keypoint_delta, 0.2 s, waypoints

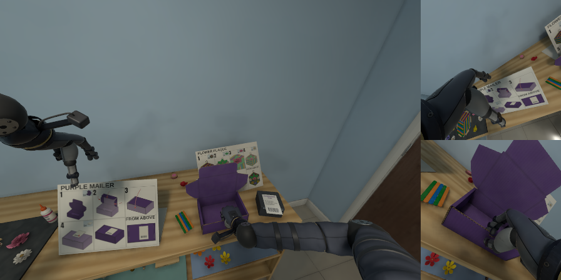R 72 662 401, -6 97 25, -23 -26 94, 13, tips 15 33 124, 24 60 126, 6 61 125, -10 40 66, -22 39 59. L -365 266 319, 0 100 0, 29 0 -96, 96, tips 15 12 123, 23 -106 124, 6 -106 125, -10 -40 66, -21 -39 60. Base. Camera 727, 0 48 88, 100 0 0

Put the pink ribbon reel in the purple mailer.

R500500500498497508502502492t500504500i500494500m500495500l500500500 L500500500t500500500i499500500m500500500r500500500l500500500
